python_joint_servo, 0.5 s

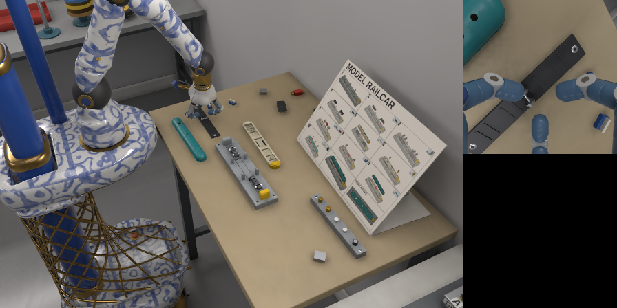R joints 30 19 19 132 24 33 -53, 396 3 31, 5 32 -95, 93 33 16, 35, tips 0 -26 133, 22 13 132, -22 13 132. Torso joints 541. Base. Camera 9 -1176 950, 28 69 -67, 91 -41 -3
arm.servo_j([0.524, 0.323, 0.324, 2.307, 0.414, 0.584, -0.928])
arm.gripper.move(0.035)
arm.move_thumb(0.000, -0.026, 0.133)
arm.move_index(0.022, 0.013, 0.132)
arm.move_middle(-0.022, 0.013, 0.132)
torso.move(0.541)
base.move(0.000, 0.000, 0.000)

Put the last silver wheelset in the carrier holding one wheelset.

arm.servo_j([0.527, 0.357, 0.325, 2.313, 0.428, 0.540, -0.934])
arm.move_thumb(0.000, -0.025, 0.132)
arm.move_middle(-0.023, 0.013, 0.132)
